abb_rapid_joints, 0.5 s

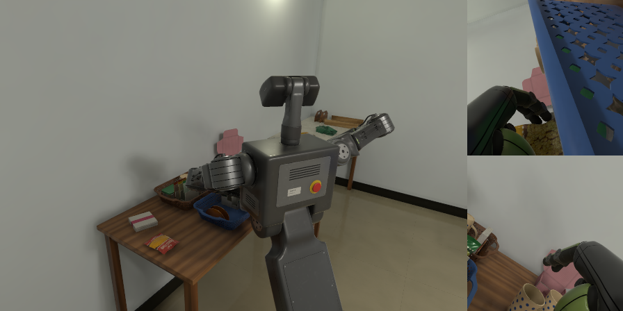R joints -29 105 -2 125 -53 -21 143, 467 -288 233, 51 24 -82, 74 35 57, 96, tips 15 -10 124, 24 103 125, 7 103 126, -10 41 66, -21 39 60. L joints 64 2 -114 88 -20 -81 42, 520 -70 101, 85 40 -34, -47 87 -15, 59, tips 15 -10 124, 24 -83 125, 7 -85 126, -10 -40 65, -21 -39 59. Torso joints 461. Base. Camera -735 580 830, 83 -42 -36, -44 -90 2
T_ROB_R: MoveAbsJ [-29.4,105.4,-2.4,124.5,-53.3,-21.1,142.7], vmax, fine, tool0;
T_ROB_R: g_MoveTo 96.0;
T_ROB_R: Set_thumb [15.1,-9.8,123.6];
T_ROB_R: Set_index [23.9,102.8,125.3];
T_ROB_R: Set_middle [6.8,103.2,125.6];
T_ROB_R: Set_ring [-9.7,40.6,66.0];
T_ROB_R: Set_little [-20.9,39.4,59.6];
T_ROB_L: MoveAbsJ [63.8,2.4,-113.9,87.7,-19.9,-81.3,41.9], vmax, fine, tool0;
T_ROB_L: g_MoveTo 58.7;
T_ROB_L: Set_thumb [14.8,-10.4,124.2];
T_ROB_L: Set_index [23.8,-83.4,125.4];
T_ROB_L: Set_middle [6.6,-84.8,125.5];
T_ROB_L: Set_ring [-9.7,-40.4,64.9];
T_ROB_L: Set_little [-20.9,-39.0,58.6];
Set_torso [461.4];
Set_base [0.0,0.0,0.0];

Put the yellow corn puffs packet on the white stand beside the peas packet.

T_ROB_R: Set_thumb [15.1,-9.9,123.5];
T_ROB_R: Set_index [23.9,103.0,125.4];
T_ROB_R: Set_middle [6.7,103.1,125.4];
T_ROB_R: Set_ring [-9.8,40.6,65.4];
T_ROB_R: Set_little [-21.5,39.5,59.0];
T_ROB_L: MoveAbsJ [63.7,3.1,-114.1,88.7,-20.3,-81.7,42.0], vmax, fine, tool0;
T_ROB_L: g_MoveTo 61.5;
T_ROB_L: Set_thumb [14.8,-6.0,125.2];
T_ROB_L: Set_index [23.8,-87.4,126.4];
T_ROB_L: Set_middle [6.6,-88.8,125.5];
T_ROB_L: Set_ring [-9.8,-40.5,64.1];
T_ROB_L: Set_little [-20.6,-39.0,58.7];
Set_base [0.1,-0.2,0.0];
